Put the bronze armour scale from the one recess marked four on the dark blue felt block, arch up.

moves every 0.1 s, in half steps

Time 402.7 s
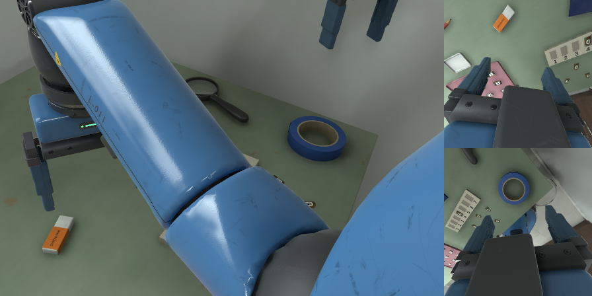C541 R563576416500600500590500544094e606539352 L471596339500600500590500544094e522554279

L500500500500500500488
L510500508500508500500
L523500519500518500475
L537502532500528500500
L550504543500534500468
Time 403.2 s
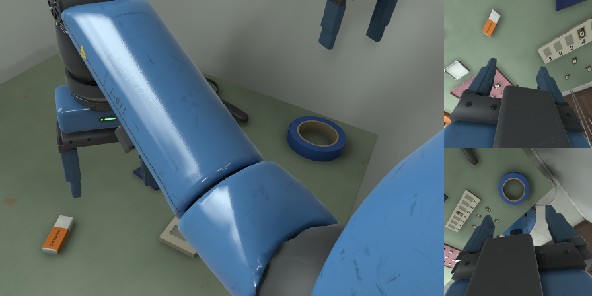C541 R563576416500600500590500544094e606539352 L476596343500600500595500532075e523554280

L558504549500536500500
L561504550500536500484
L558506549500538500500
L558508549502538500488
L558510549502536500500
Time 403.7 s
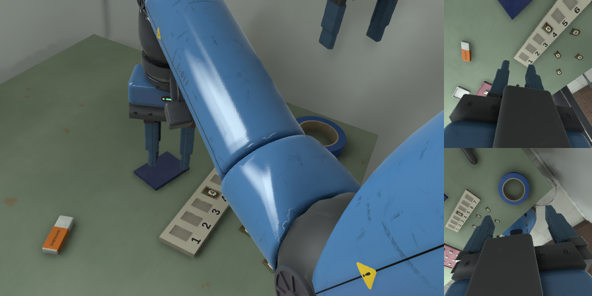C541 R563576416500600500590500544094e606539352 L494599358500600500600500494032e526553286

L558512549500536500500
L555514546500538498500
L553516544501538498500
L544520536502534500500
L529522525500528500500
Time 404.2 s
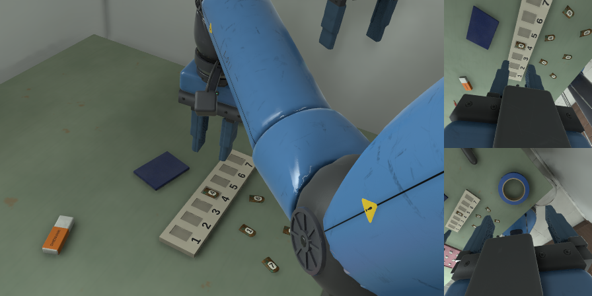C541 R563576417500600500590500544094e606539352 L508604370500600500592500460032e529550293

R500498498 L516516512500520500500
L505506505
hold
hold
hold
